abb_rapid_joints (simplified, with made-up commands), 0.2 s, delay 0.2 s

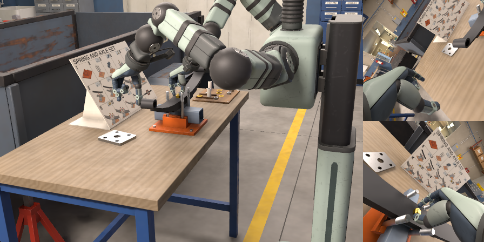R joints 141 -3 47 120 54 4 37, 465 -58 934, 3 -1 -100, 96 -27 3, 9, tips 12 24 104, 16 53 106, 5 38 53, -8 36 47. L joints 159 80 52 113 77 -10 -71, 437 379 1040, 1 0 -100, -97 26 -1, 39, tips 12 -4 104, 12 -75 106, 5 -36 62, -8 -33 55. Torso joints 680. Base. Camera -121 1406 1388, 34 -88 -34, -93 -35 -3
T_ROB_R: MoveAbsJ [140.8,-2.7,46.9,120.0,54.3,4.1,37.5], v10, fine, tool0;
T_ROB_R: g_MoveTo 8.6;
T_ROB_R: Set_thumb [12.2,24.0,104.3];
T_ROB_R: Set_index [16.4,52.8,106.0];
T_ROB_R: Set_middle [5.2,37.7,52.7];
T_ROB_R: Set_ring [-8.2,35.9,46.6];
T_ROB_L: MoveAbsJ [159.1,80.2,51.6,112.6,77.4,-10.2,-70.9], v10, fine, tool0;
T_ROB_L: g_MoveTo 39.1;
T_ROB_L: Set_thumb [12.3,-4.0,104.3];
T_ROB_L: Set_index [12.1,-75.0,105.6];
T_ROB_L: Set_middle [5.4,-36.5,62.2];
T_ROB_L: Set_ring [-8.1,-33.5,55.4];
Set_torso [679.5];
Set_base [0.0,0.0,0.0];

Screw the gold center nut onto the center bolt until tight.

T_ROB_R: MoveAbsJ [145.4,12.6,27.3,124.4,9.3,9.3,-27.0], v400, fine, tool0;
T_ROB_R: g_MoveTo 15.4;
T_ROB_R: Set_thumb [12.2,20.0,104.3];
T_ROB_R: Set_index [14.4,58.8,105.0];
T_ROB_R: Set_middle [5.2,36.9,60.6];
T_ROB_R: Set_ring [-8.1,33.8,54.0];
T_ROB_L: MoveAbsJ [159.1,80.3,51.5,112.3,77.4,-10.2,-71.2], v10, fine, tool0;
T_ROB_L: g_MoveTo 39.2;
T_ROB_L: Set_thumb [12.2,-4.1,104.3];
T_ROB_L: Set_middle [5.4,-36.2,62.6];
T_ROB_L: Set_ring [-8.2,-33.5,55.5];
Set_base [0.0,0.1,0.0];
